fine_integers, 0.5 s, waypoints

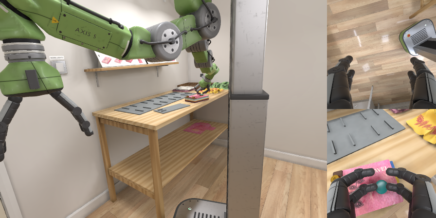R 144 -741 60, 43 -51 -74, -76 -64 0, 22, tips 19 -21 131, 18 17 131, -18 17 130, -18 -17 131. L 290 509 195, 0 0 -100, -56 -83 0, 126, tips 18 74 147, 18 -74 147, -18 -74 147, -18 74 147. Base. Camera -43 743 324, 32 -91 -25, -95 -31 -7
14414,-74149,6049,24326,-11298,9300,2163,1856,-2062,13054,1842,1701,13064,-1842,1699,13046,-1842,-1689,13062,29018,50937,19452,30014,-9277,16,12610,1842,7400,14657,1842,-7408,14653,-1842,-7407,14654,-1842,7407,14654,0,0,0

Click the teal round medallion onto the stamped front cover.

14410,-74143,6052,24329,-11298,9304,1225,1856,-1433,13027,1842,1396,12997,-1842,1444,13039,-1842,-1385,13046,29021,50930,19454,30008,-9275,11,12610,1842,7402,14656,1842,-7410,14652,-1842,-7410,14652,-1842,7410,14652,-10,-14,-1
